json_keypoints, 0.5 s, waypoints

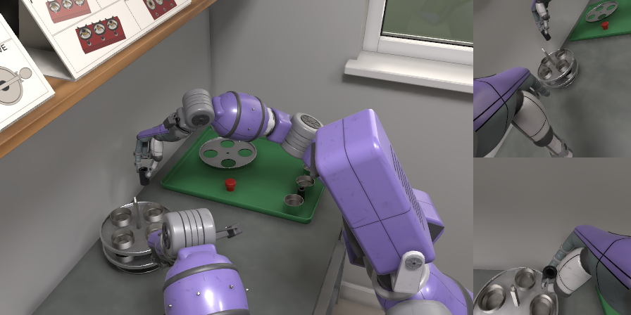R 631 -387 219, 27 32 -91, 76 -65 0, 9, tips 15 30 124, 15 63 125, 7 45 63, -10 42 56. L 515 -43 226, 0 0 -100, -50 86 0, 66, tips 15 8 124, 15 -102 125, 6 -44 74, -10 -40 66. Base. Camera 400 629 952, 0 -82 -57, -100 0 0
{"right": {"points": [598.1, -425.4, 327.6, 620.0, -377.4, 218.9, 641.8, -395.9, 218.9], "thumb": [15.1, 30.2, 124.1], "index": [15.2, 62.7, 125.1], "middle": [6.8, 44.8, 63.1], "ring": [-9.8, 42.4, 56.1]}, "left": {"points": [514.8, -42.6, 346.5, 493.5, -5.6, 226.3, 537.0, -80.1, 226.7], "thumb": [15.2, 8.4, 124.0], "index": [14.9, -102.1, 124.9], "middle": [6.0, -43.6, 74.2], "ring": [-10.1, -40.3, 66.3]}, "base": [0.0, 0.0, 0.000]}

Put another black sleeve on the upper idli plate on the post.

{"right": {"points": [614.3, -367.4, 343.8, 639.4, -322.0, 235.2, 654.7, -334.9, 235.2], "thumb": [16.1, 40.6, 120.8], "index": [17.0, 53.4, 122.0], "middle": [6.8, 44.9, 63.1], "ring": [-9.8, 42.4, 56.0]}, "left": {"points": [514.6, -42.4, 346.6, 493.4, -5.6, 226.4, 536.7, -80.0, 226.9], "index": [15.6, -102.3, 124.7], "middle": [6.0, -43.6, 74.3], "ring": [-10.2, -40.2, 66.4]}}
